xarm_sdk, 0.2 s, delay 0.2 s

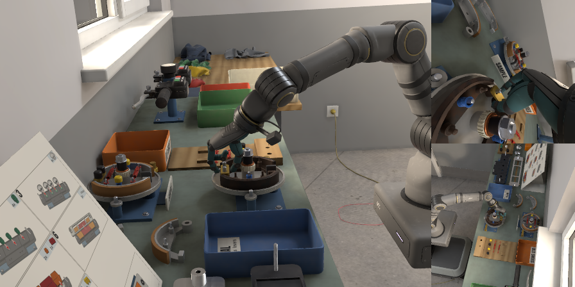R 566 121 66, 0 -31 -95, 100 1 0, 13, tips 13 22 104, 13 57 106, 5 37 62. Base. Camera 553 1071 463, 3 -94 -34, -100 -1 -5
arm.set_servo_cartesian([566.1, 121.2, 65.8, -180.0, 18.4, 90.4])
arm.set_gripper_position(132)
arm.move_thumb(12.6, 21.6, 104.3)
arm.move_index(13.0, 57.1, 105.5)
arm.move_middle(5.4, 36.5, 62.1)
base.move(0.0, 0.0, 0.0)

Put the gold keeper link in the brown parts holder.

arm.set_servo_cartesian([566.2, 121.3, 66.3, -180.0, 18.3, 90.3])
arm.set_gripper_position(0)
arm.move_thumb(12.7, 27.6, 104.4)
arm.move_index(12.9, 48.5, 103.8)
arm.move_middle(5.4, 36.6, 62.3)
base.move(0.2, 0.0, 0.0)
